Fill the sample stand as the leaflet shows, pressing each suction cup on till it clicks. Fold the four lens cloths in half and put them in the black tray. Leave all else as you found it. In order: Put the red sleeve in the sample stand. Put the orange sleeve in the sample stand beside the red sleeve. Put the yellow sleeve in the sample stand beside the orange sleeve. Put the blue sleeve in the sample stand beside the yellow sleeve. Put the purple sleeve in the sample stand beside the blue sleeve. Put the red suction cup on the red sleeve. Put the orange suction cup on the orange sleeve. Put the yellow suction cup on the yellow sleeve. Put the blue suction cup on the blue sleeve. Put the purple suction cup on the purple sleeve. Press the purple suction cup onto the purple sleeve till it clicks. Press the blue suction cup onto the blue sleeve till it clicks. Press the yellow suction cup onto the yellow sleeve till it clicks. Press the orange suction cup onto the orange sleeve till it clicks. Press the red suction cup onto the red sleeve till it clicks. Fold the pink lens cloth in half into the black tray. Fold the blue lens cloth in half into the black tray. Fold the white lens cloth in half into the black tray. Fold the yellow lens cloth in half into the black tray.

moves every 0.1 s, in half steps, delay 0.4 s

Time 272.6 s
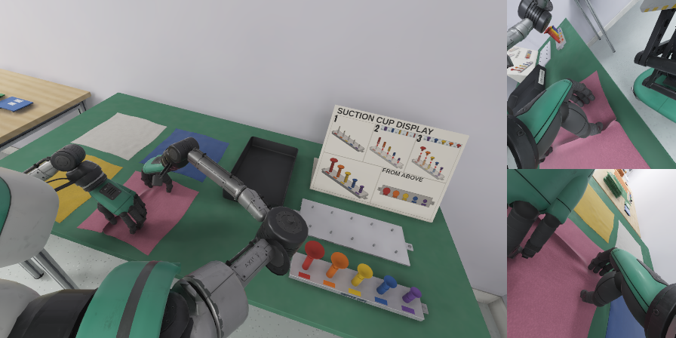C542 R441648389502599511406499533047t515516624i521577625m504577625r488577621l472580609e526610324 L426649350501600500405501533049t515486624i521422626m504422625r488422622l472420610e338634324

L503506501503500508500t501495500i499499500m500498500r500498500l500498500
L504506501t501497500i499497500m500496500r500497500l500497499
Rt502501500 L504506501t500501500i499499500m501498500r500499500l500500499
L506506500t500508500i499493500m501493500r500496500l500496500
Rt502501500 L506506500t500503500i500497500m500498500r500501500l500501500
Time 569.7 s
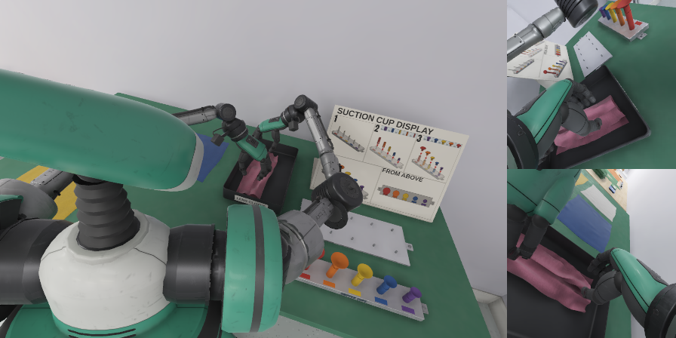C542 R527635435499600499405499530035t515522624i521572625m504573625r487573622l472575609e563605351 L514634395502600499405503530035t515478624i521429625m504427625r488427622l473425610e417593368

hold
Lm500499500
hold
hold
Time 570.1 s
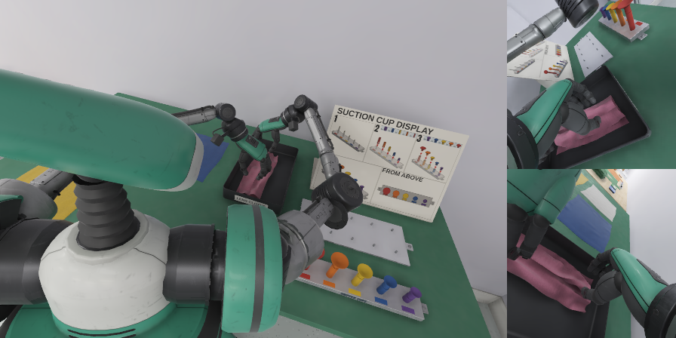C542 R527635435499600500405499530036t515522624i521572625m504573625r487573622l472575609e563605351 L514634395503600499405503530031t515476624i521430625m504429625r488427622l473425610e416593368

R498502501t500502500r500497500l500497500 L497504497t500499500i500501500r500503500l500503500
R498506501t500506499i500497500m500499500 L495508493501500502500t500495500i500503500m500502500
R495514504t500502500i500498500m500498500l500499500 L492514488t500499500i500502500l500500499
R493518505502500499500t500503500m500499500l500499500 L490518484501500504500t500497500i500502500l500501500e484498503
R493522505t501509498i500496499m500497499 L490522482t500491498i500505499m500503499e484498503
R494524502t500499500i501500500m500499500 L490524484501500504500t500499500i500501500m500501500l500501500
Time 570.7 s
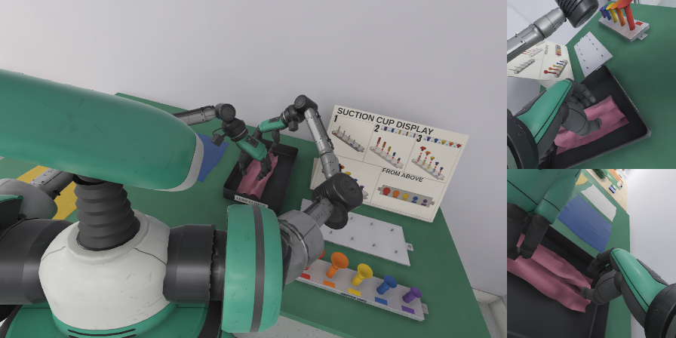C542 R527635435499600500405499530035t515522624i521572625m504573625r487572622l472574609e563605351 L514635395503600499405503530036t515479624i521428625m504428625r488428622l473426610e416593368

R496524501i500501500 L492526490t500503501i500498500
R498526501 L495528493
R500524500 L497526499
R500522500 L500526500
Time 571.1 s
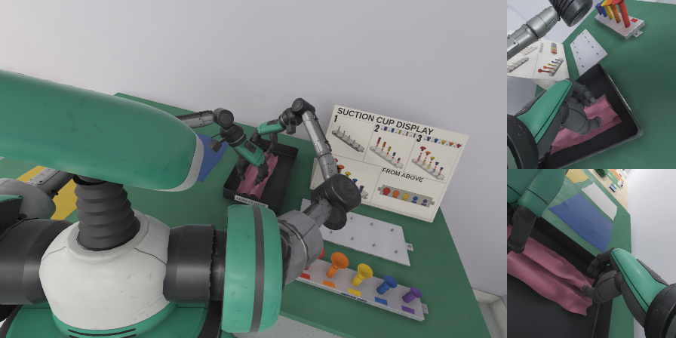C542 R526639436499600500405499530027t515528624i521569625m504571625r487570622l472572609e563606351 L512638392501600500404501530027t515473624i521432625m504430625r488430622l473428609e413594369

R500516500 L500520500
R500510500 L499512498
R500504500
L500502500
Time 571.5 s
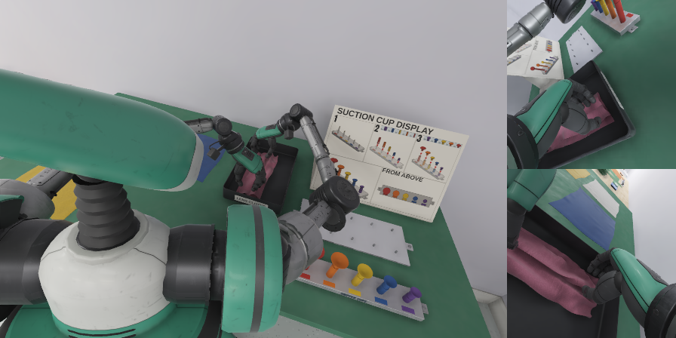C542 R525644436499600500405499530030t515525624i521570625m504570625r487570622l472572609e562608351 L511644390500600500404500530031t515476625i521430625m504430625r488430622l473428609e412596369

hold
R499500498
hold
hold
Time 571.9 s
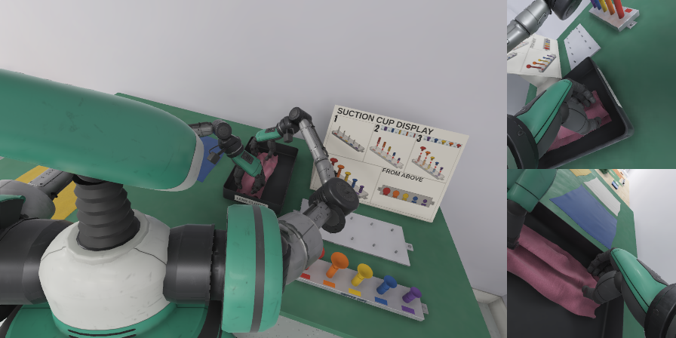C542 R525647436499600500405499530031t515524624i521570625m504570625r487570622l472572609e562609351 L511647391500600500404500530031t515476625i521430625m504430625r488430622l473428609e412598369

Rt500502500i500499500m500498500r500497500l500497500 Lt500497500i500502500m500503500r500504500l500503500
Rt500504500i500496500m500496500r500495500l500495500 Lt500494500i500504500m500505500r500506500l500505500
Rt500504500m500496500r500495500l500495500 Li500504500m500505500r500506500l500505500
Rt500504500i500496500m500496500r500495500l500494500 Lt500495500i500504500m500505500r500506500l500505500
Rt500504500i500496500m500496500r500495500l500494500 Lt500495500i500504500m500505500r500506500l500505500
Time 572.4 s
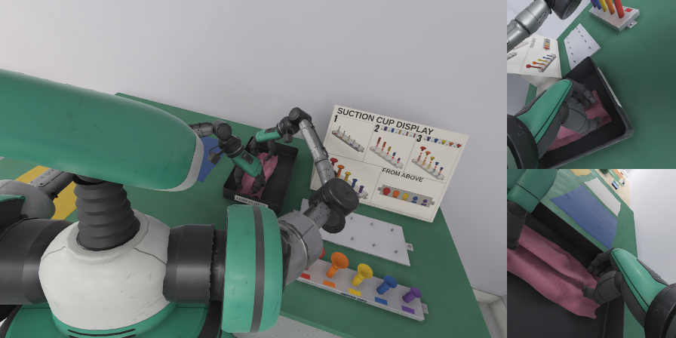C542 R525647436499600500405499530031t515524624i521570625m504570625r487570622l472572609e562609351 L511647391500600500404500530031t515476625i521430625m504430625r488430622l473428609e412598369

Ri500496500m500496500r500495500l500494500 Lt500495500i500504500m500505500r500506500l500505500
Rt500503500i500496500m500496500r500495500l500494500 Lt500495500i500505500m500505500r500506500l500505500
Rt500504500i500496500m500496500r500494500l500494500 Lt500495500i500505500m500505500r500506500l500505500
Ri500496500m500495500r500494500l501494500 Lt500495500i500505500m500505500r500506499l500505500
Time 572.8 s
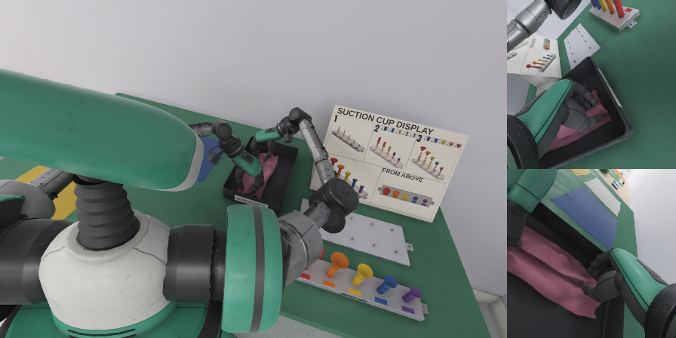C542 R525647436499600500405499530021t515529624i521565625m504565625r487563622l472565609e562609351 L511647391500600500404500530018t515469625i521435625m504437625r488438622l473435609e412598369

Rt500504500i500496500m500495500r500494500l501494500 Lt499495500i500505500m500505500r500506499l500505500
Rt500504500i500495500m500495500r500494500l500494500 Lt500494500i500505500m500505500r500506500l500505500
Rt500504500i500495500m500495500r500494500l500495500 Lt500493500i500506500m500506500l500505500
Rt499505500i500495500m500495500r500495500 Lt500493499i500506499m500507499l500505500
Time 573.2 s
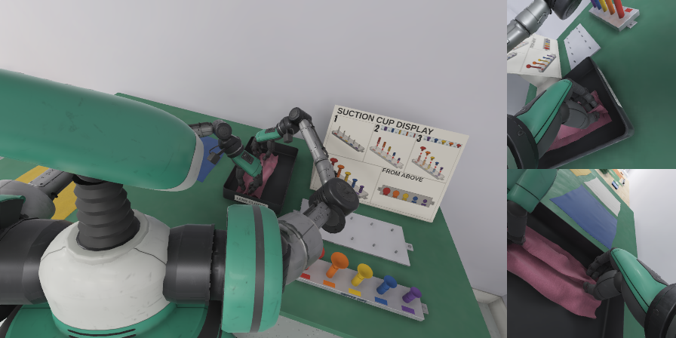C542 R525647436499600500405499530012t515533624i521561625m504560625r487556622l472557610e562609351 L511647391500600500404500530007t515464625i521441625m504443625r488446622l472441609e412598369

Rt499505500i500495500m500495500 Li500508499m500507499l500504500
Rt500506500i500494500m500494500 Lt500497498i500508498
Rt500507500i500493499m500494500 Lt500495498i499505498m501504498
Rt500506499i500496499m500498499 Lt501487496i499506498m501505497
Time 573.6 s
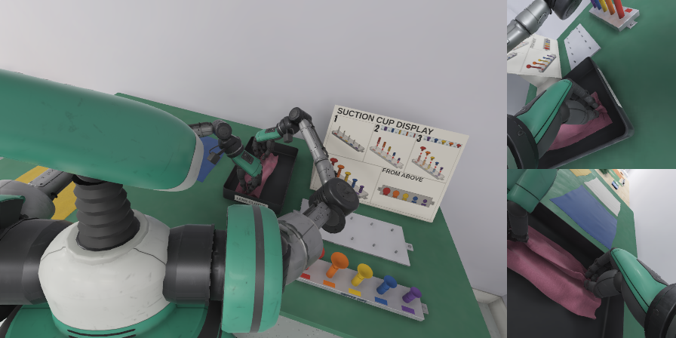C542 R525646436499600500405499530002t516537624i521555625m504554625r487549622l472550610e562609351 L511647391500600500404500530000t515461626i521445626m504447627r487452622l472448609e412598369

Rt500513495i499493497m500495497 L500500500t501480494i499508497m501506497
Rt501520493i499489496m501493496 Lt502476491i499511495m501507496
Rt502524491i499487495m501492496
hold
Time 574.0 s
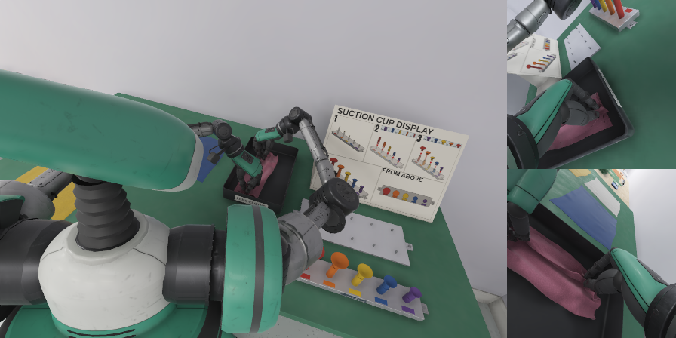C542 R525646436499600501405499530000t515538626i521552626m504550627r487547622l472549610e562609351 L511647391500600500404500530000t515462626i521448626m504451627r488453622l472451609e412598369

Lt501478492
hold
hold
Rt501517493
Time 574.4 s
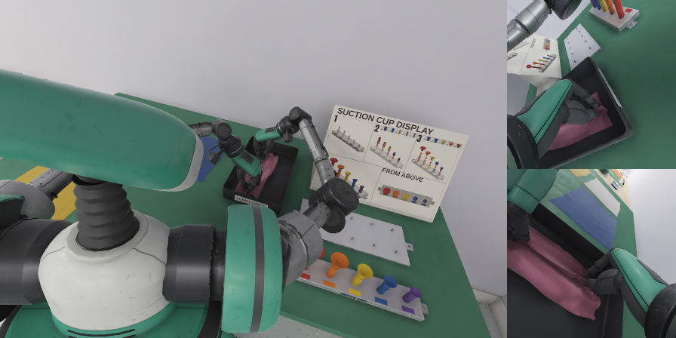C542 R525646436499600501405499530000t516539626i522552626m504550626r487547622l472549610e562609351 L511647391500600500404500530000t516459625i522446626m504451626r488453622l472451609e412598369

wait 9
R500498500 L500496500
R500494500 L500490500
R500484500 L500480500
R500474500 L500474500
R499468498 L500468500
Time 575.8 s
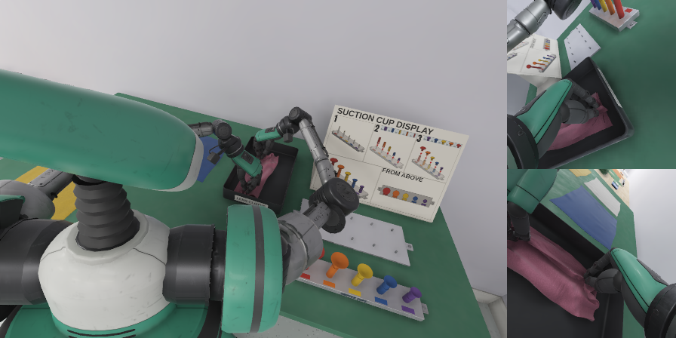C542 R525646436499600500405499530000t516545624i523551626m504550626r487547622l472549610e562609351 L511647391500600500404500530000t516459626i522446626m504450627r488453622l472451609e412598369

R499468498501498502500 L502466499
R499468498e503482501 L502468499
R499470498 L500470500
R501478497 L500476500e500484500
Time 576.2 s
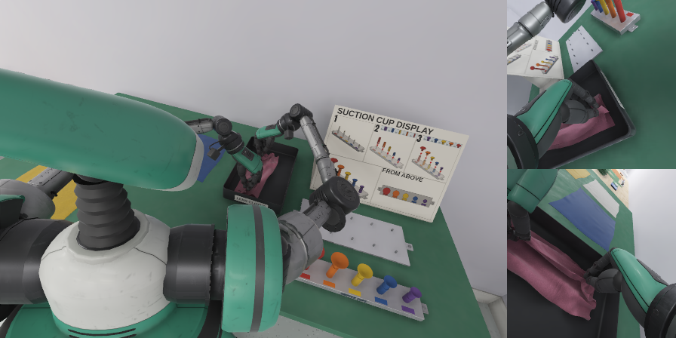C542 R525642436499600500405499530000t515546624i523551626m504546625r487547622l472549610e562608351 L511643391500600500404500530000t516458625i523446626m504450626r488453622l472451609e412596369

R500484500 L500484500e500486500
R500492500
hold
hold
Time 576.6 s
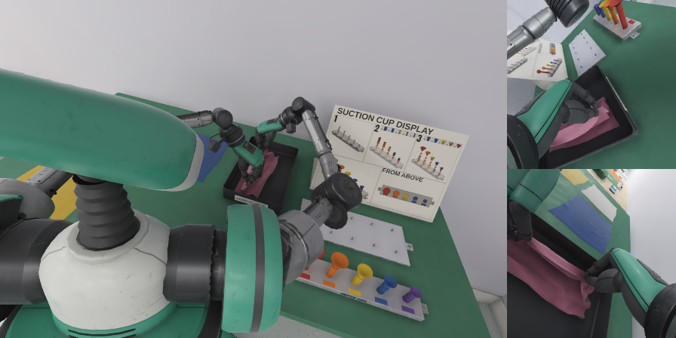C542 R525636436499600501404498529000t515547624i523551626m504546625r487547622l472549610e563605351 L511636391500600500405500530000t516458625i523446626m504450626r488453622l472451609e412593369

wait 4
R500492500 L499492498
R498484501 L497482499
R497470499 L498468501
R496458499499500498500 L496458501e501472497
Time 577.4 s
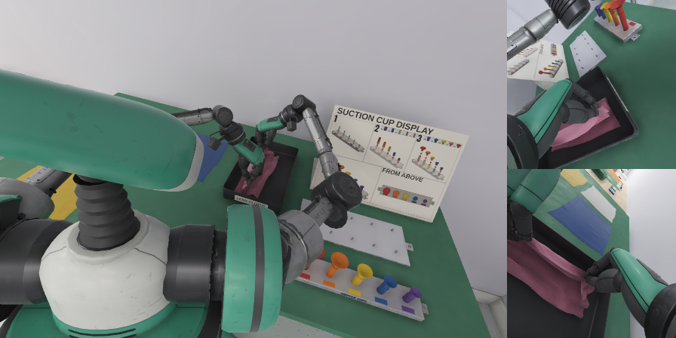C542 R525635436498600501404498529000t515547624i523551626m504546625r487547622l472549610e563605352 L511635391500600500404500530000t516458625i523446626m504450626r488453622l472451609e412592369

R496450499 L496452499e499460496
R494448500t502514494 L496448499e498460494
R496450499499502498500 L496448499e501472496
R496448499 L496446501499500498500e501474496
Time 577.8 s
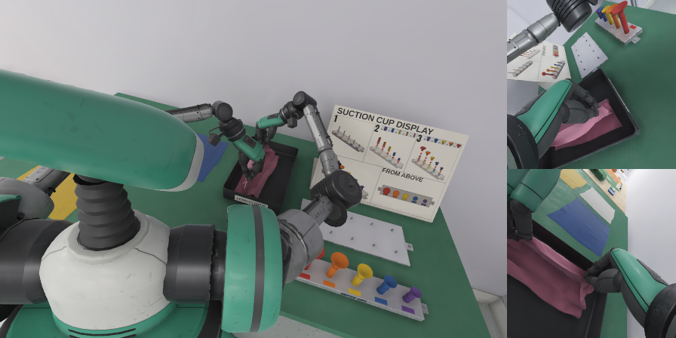C542 R525631436498600501404498529000t514547623i523551626m504546625r487547622l472549610e562604352 L511631391500600500404500530000t516458625i523446626m504450626r488453622l472451609e412590369

R495452498t500496501i498499500m500504501r500504500l500504500 L496450499e502470495
R496452499 L496452501e501462491
R497464499 L497464499e502474493
R498478501t501500500i499496499 L497478499e503484497
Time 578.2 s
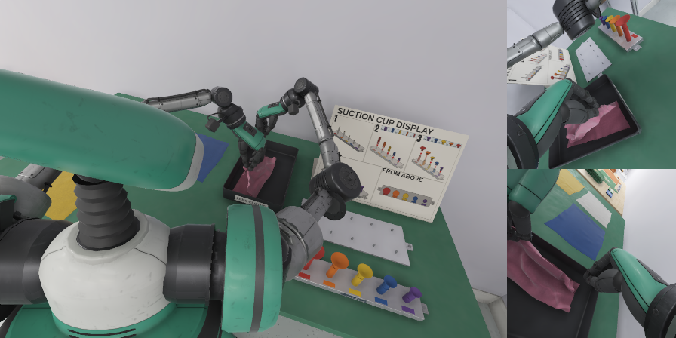C542 R524620436500600500405500530000t515547623i523551626m504546625r487547622l472549610e561599354 L510620391500600500404500530000t516458625i523446626m504450626r488453622l472451609e412583368

R498490501t500499500i500497499
R500496500i500498499m499503501 L498496501
L500498500
Rt500499500i499497499
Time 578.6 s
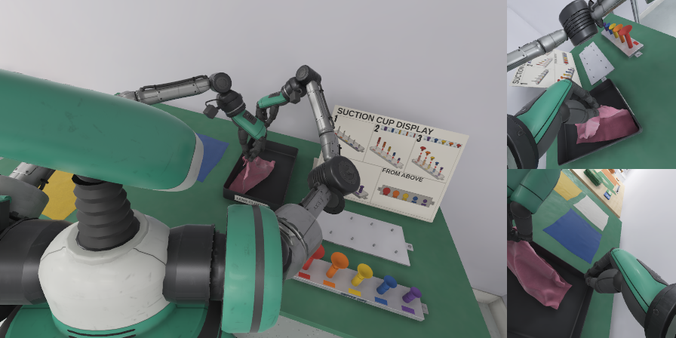C542 R523612436500600500405500530000t515545624i522553626m504548625r487551622l472553610e559595356 L509612391500600500404500530000t516458625i523446626m504450626r488453622l472451609e412577367

hold
Rt500499500
hold
Rt500499500i500497499
hold
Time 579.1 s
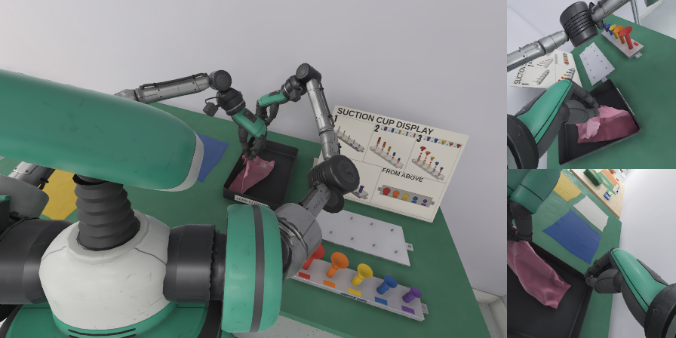C542 R523611436500600500405500530000t515546623i522554626m503548625r487551622l472553610e559595356 L509611391500600500404500530000t516458625i523446626m504450626r488453622l472451609e413576367

hold
Rt500499499
Rm499503501
hold
R499500498t500498500i500499500m499504501r500502500l500501500
R499504496t500490501i501508501m499509501r500509500l499508500 L497502499
R498512494t500481502i501516502m500516501r500516501l499513500 L497504497
R497520491501500502500t500480501i500518499m501517500r500517500l501513500 L496508495
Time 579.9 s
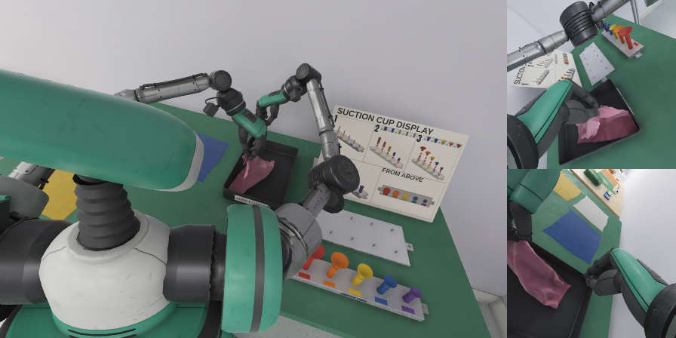C542 R523611436500600500405500530000t514545622i522553626m503550625r487551622l472553610e559595356 L509611391500600500404500530000t516458625i523446626m504450626r488453622l472451609e413576367

R498526488501500504500i499515500l500509500 L494510496
R499530485501500504500i499508497l501508499 L494512494
R497528486501500504500t501499501i499502499 L494512494
R497528486499500504500t501500501i500500499 L495512493
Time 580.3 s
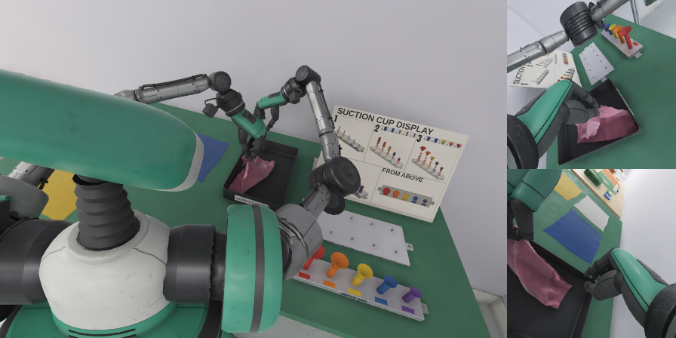C542 R523613435500600500405500530016t514531624i523561628m502563626r487563623l471563610e559596356 L509612391500600500404500530000t516458625i523446626m504450626r488453622l472451609e412576367

R497530486499500504500l500501500 L494512494
R497530486501500504500t500501500 L494514494
R497530486t500501500i499499500m501499500 L494512494
R497530486501500504500 L494512494
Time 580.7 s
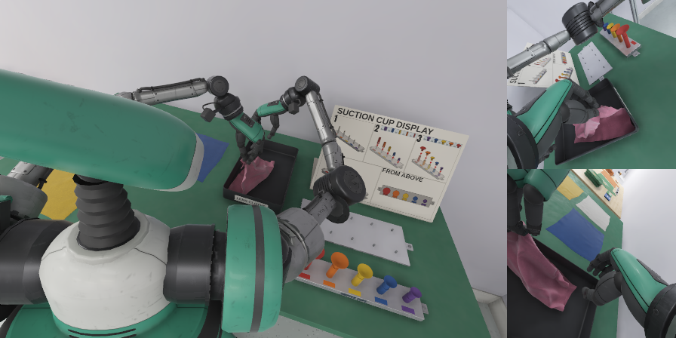C542 R522619432497600501405497530034t514522624i522571626m503571626r487571622l473573609e563600352 L508614390500600500404500530000t516458625i523446626m504450626r488453622l472451609e410577367

R497530486 L494512494
R498528488501500504500 L494512494
R496528489501498504500 L495512493
R497528486499498504500 L495512493
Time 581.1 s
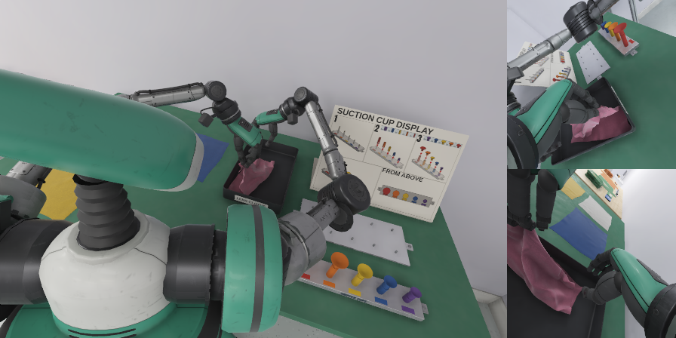C542 R522626430495600502405495530033t515523624i521571626m504571626r487571622l472573609e566603348 L507617389500600500404500530000t516458625i523446626m504450626r488453622l472451609e408578368

R498524488501500504500 L496510495
R499516492 L495506498
R499510496
hold
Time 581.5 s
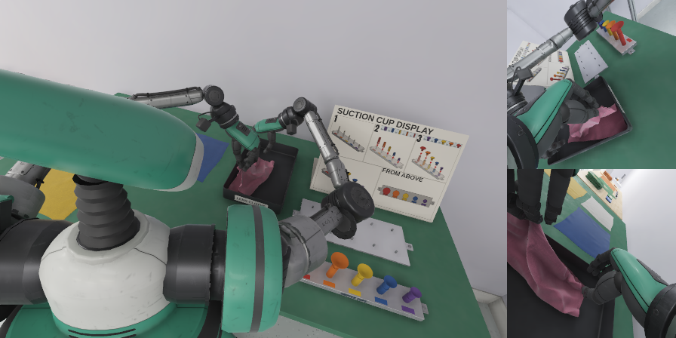C542 R521632427492600502405492529032t515523624i521570626m504570626r487571622l472573609e568606345 L506620388500600500404500530000t516458625i523446626m504450626r488453622l472451609e406579368

hold
hold
hold
hold
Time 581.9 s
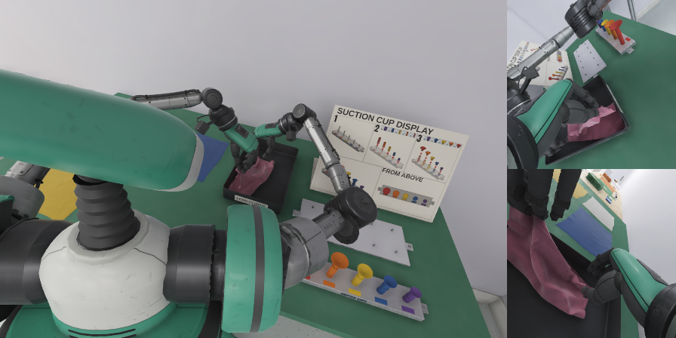C542 R521635426491600503405491529032t515523624i521570626m504570626r487571622l472573609e570608342 L505621387500600500404500529000t516458625i523446626m504450626r488453622l472451609e404580368

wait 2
R499502498
R499506496e504496494
R497514492e506498492
R495520491499500503500e506502492
R495524491
R497526492
R498524494
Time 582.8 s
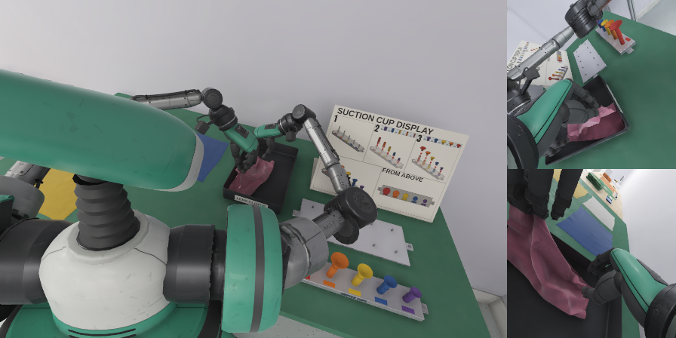C542 R521636426491600503405491529032t515523624i521570626m504570626r487571622l472573609e570607342 L505621387500600500404500530000t516458625i523446626m504450626r488453622l472451609e404580368

R499522496
R497520499
R497518499
R499514498
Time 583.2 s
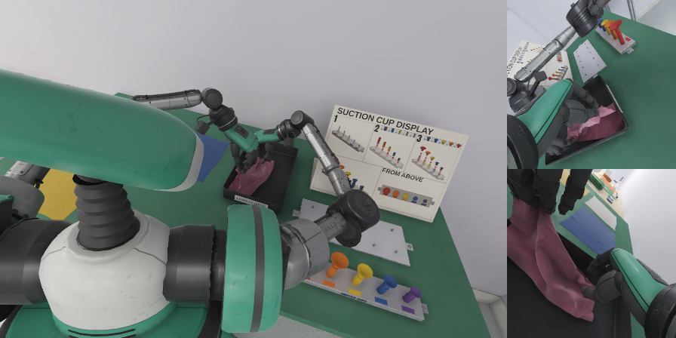C542 R520640424490599502405490530032t515523624i521570626m504570626r487571622l472573609e571608340 L505621387500600500404500530000t516458625i523446626m504450626r488453622l472451609e404580368

R499508498
R500504500
hold
hold
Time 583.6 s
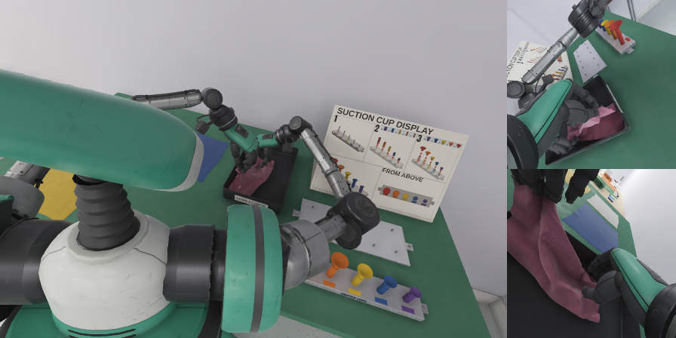C542 R519645424490599502405490530032t515523624i521570626m504570626r487571622l472573609e571610340 L505621387500600500404500530000t516458625i523446626m504450626r488453622l472451609e404580368

hold
Rt500505500i500493500m500494500r500494500l500495500
R499498498499500498500
R500498500499500496500t500505500i500492499m500494499r500494500l500495500
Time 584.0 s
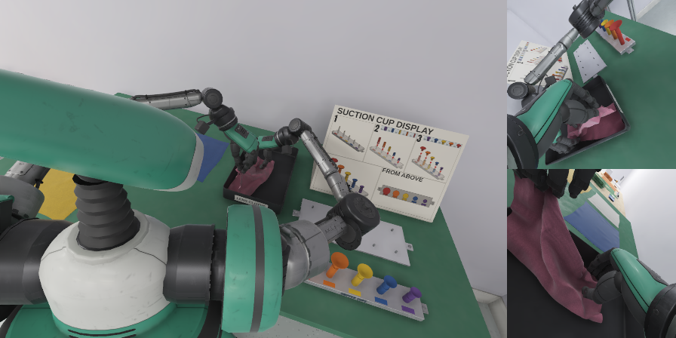C542 R519646424490599502405490530032t515523624i521570626m504570626r487571622l472573609e571610339 L505621387500600500404500530000t516458625i523446626m504450626r488453622l472451609e404580368

R498498501499500496500t500505500i500492499m500494499r500494500l500495500
R500500500499500496500t500504500m500494500r500494500l500495500
R499500498t500504500i500495500r500494500l500495500
R499498498501500496500t500505500i500495500m500495500r500494499l500495500
Rt500505500i500495500m500495500r500494499l500495500
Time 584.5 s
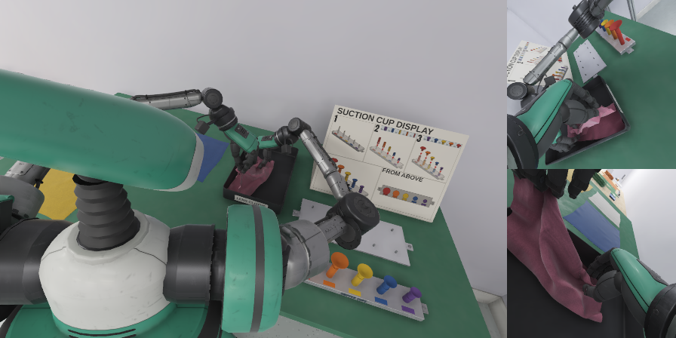C542 R519646424492600502405492530019t515528624i521562626m504563625r487564622l472568609e571610340 L505621387500600500404500530000t516458625i523446626m504450626r488453622l472451609e404580368

R500500500499500496500t500505500i500495500m500495500r500494500l500495500
R500500500t500505500i500495500m500495500r500495500l500495500
R500500500499500496500t500506500i500494499m500494500r500495500l500495500
R500498500t500507499i500494498m500494499r501495500l500495500
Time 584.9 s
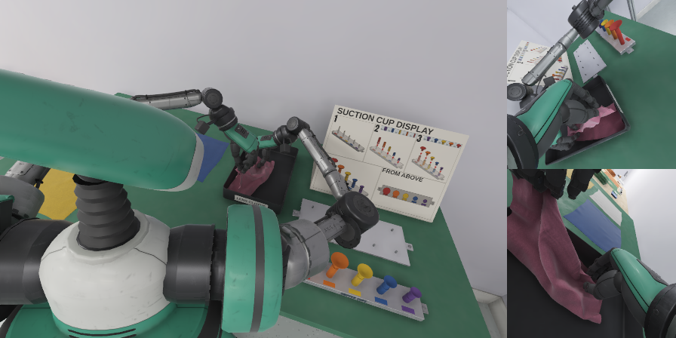C542 R519646423494600502405494530007t515534625i521555625m504557625r487556622l472561609e571610340 L505621387500600500404500530000t516458625i523446626m504450626r488453622l472451609e404580368

Rt500508499i500496499m500496499l501495500
Rt501510497i499494498m500497498r500498500l501495500
Rt501515495i499492497m500496497
Rt501517494i499489496m501494497
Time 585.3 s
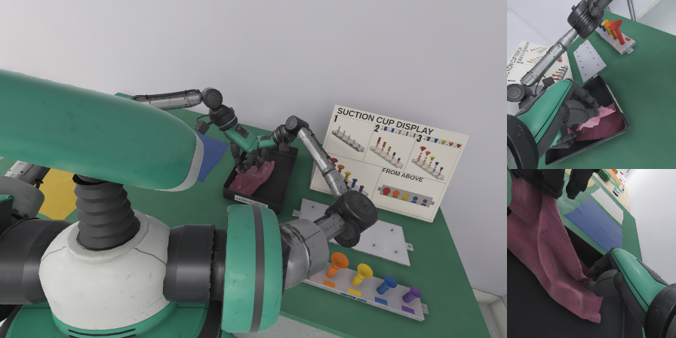C542 R520646424497600501405497530001t515536626i521552626m504551626r487549622l472554609e571610341 L505621387500600500404500530000t516458625i523446626m504450626r488453622l472451609e404580368

hold
hold
Rm500494497
hold
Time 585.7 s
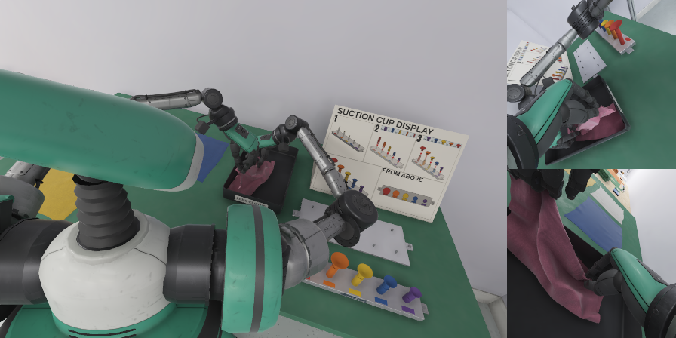C542 R519646424497600501405497530000t515537626i522551626m504552626r487547622l473549609e571609341 L505621387500600500404500530000t516458625i523446626m504450626r488453622l472451609e404580368

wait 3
R498496501499500498500
R498490501 L499498498
R497480503499500496500 L499496498501500502500
R496470506500500494500 L497492499
R493456511 L497486499
R495446515 L496482501
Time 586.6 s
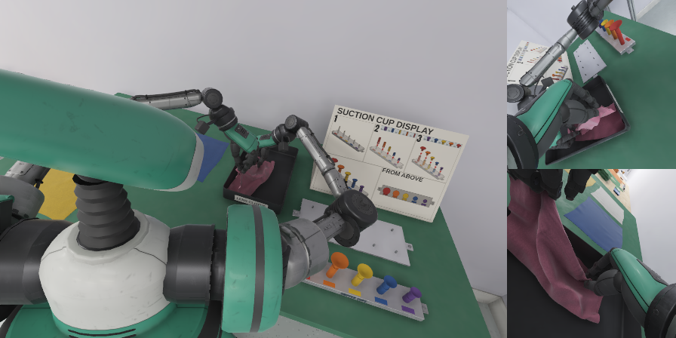C542 R519646424497600500405497530000t515536626i522551626m503551626r487547622l473549609e570609341 L505621387500600500404500530000t516458625i523446626m504450626r488453622l472451609e404580368

R493438517 L496480501
R493438517 L494482502e497488497
R493436517 L494480502e497488497
R493436517 L494476502e497490497
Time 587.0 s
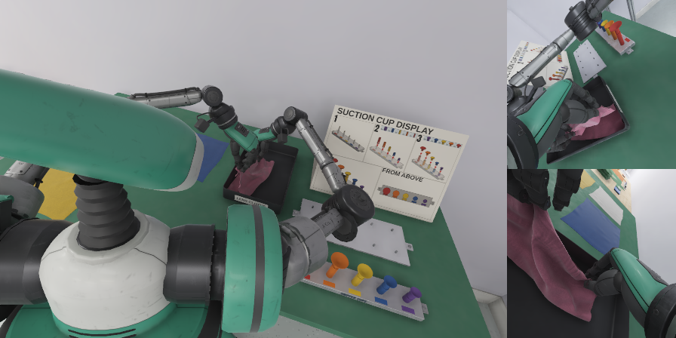C542 R519639425500600500404500530000t515536626i522551626m503551626r487547622l473549609e569608344 L504619387500600500404500530000t516458625i523446626m504450626r488453622l472451609e404579368

R490432514 L492466503e499486496
R488426513 L489456504e498478494
R484420510 L486444503
R482418509499500498500e471456527 L484436503
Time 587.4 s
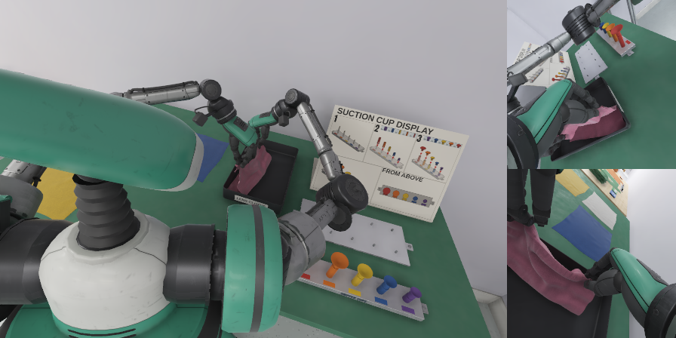C542 R517626429500600500404500529000t515536626i522551626m503551626r487547622l473549609e565604349 L503615388500600500404500530000t516458625i523446626m504450626r488453622l472451609e404577368

R481416507 L482432504
R481416507 L482432504
R481420507 L482436504
R483424506 L485440505e507472489
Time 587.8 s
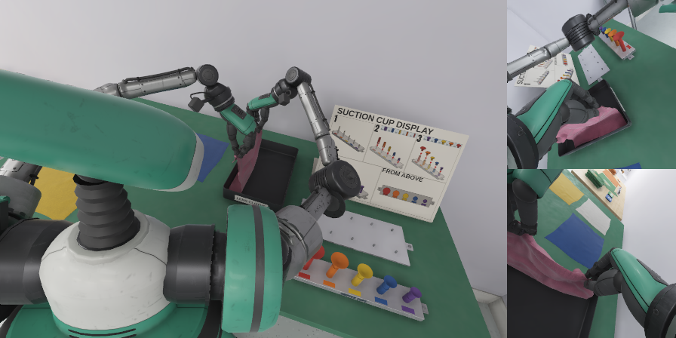C542 R515610432500600500404500530000t515536626i522551626m503551626r487547622l473549609e560598355 L501606389500600500404500530000t516458625i523446626m504450626r488453622l472451609e404573367

R487442505 L489454504
R491462503 L494468500
R496484501 L497486499
R500494500
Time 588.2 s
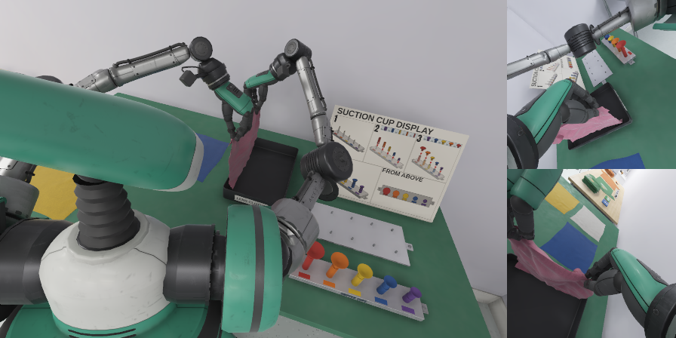C542 R511594433500600500404501530000t515536626i522551626m503551626r487547622l473549609e553588360 L497592390500600500404500529000t516458625i523446626m504450626r488453622l472451609e404569365

hold
R500498500
hold
hold
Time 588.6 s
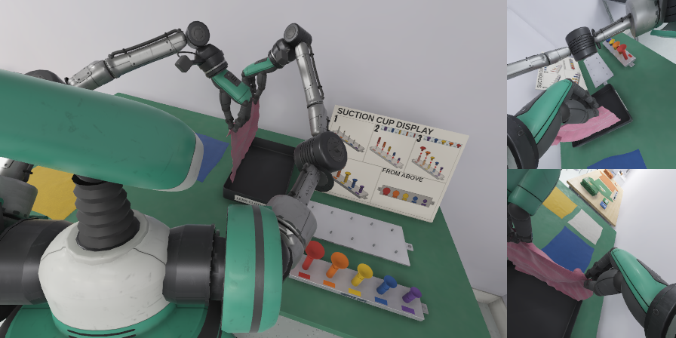C542 R509587434501600500404501530000t515536626i522551626m503551626r487547622l473549609e548583362 L496587390499600500404499529000t516458625i523446626m504450626r488453622l472451609e405565364

hold
hold
hold
hold
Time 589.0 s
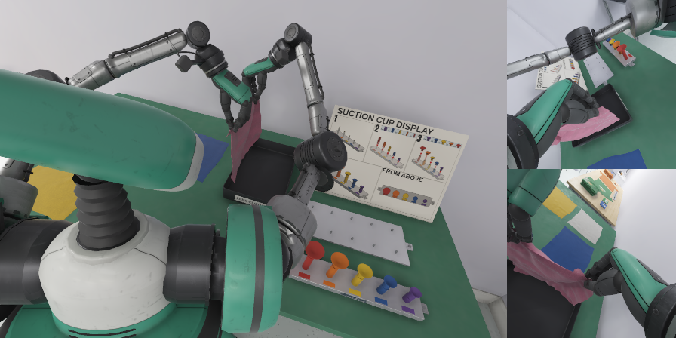C542 R509587434501600500404501530000t515536626i522551626m503551626r487547622l473549609e548583362 L496587390499600500404499529000t516458625i523446626m504450626r488453622l472451609e405565364

hold
hold
hold
hold
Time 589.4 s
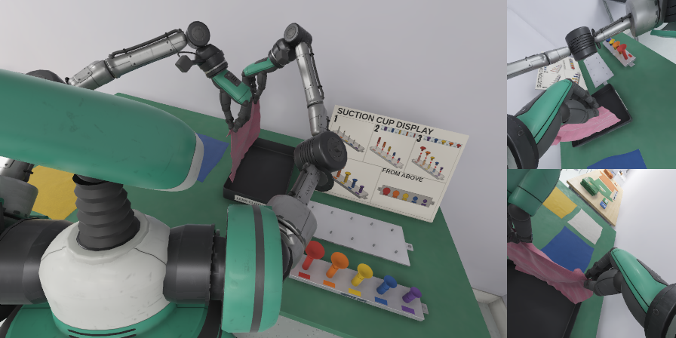C542 R509587434501600500404501530000t515536626i522551626m503551626r487547622l473549609e548583362 L496587390499600500404499529000t516458625i523446626m504450626r488453622l472451609e405565364

hold
hold
hold
hold
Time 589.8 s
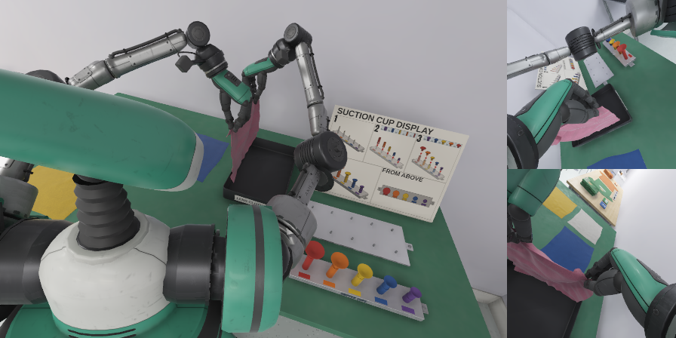C542 R509587434501600500404501530000t515536626i522551626m503551626r487547622l473549609e548583362 L496587390499600500404499529000t516458625i523446626m504450626r488453622l472451609e405565364

hold
hold
hold
hold
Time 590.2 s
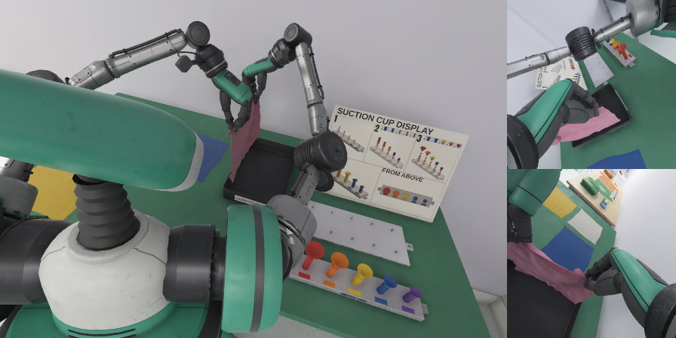C542 R509587434501600500404501530000t515536626i522551626m503551626r487547622l473549609e548583362 L496587390499600500404499529000t516458625i523446626m504450626r488453622l472451609e405565364

hold
hold
hold
hold
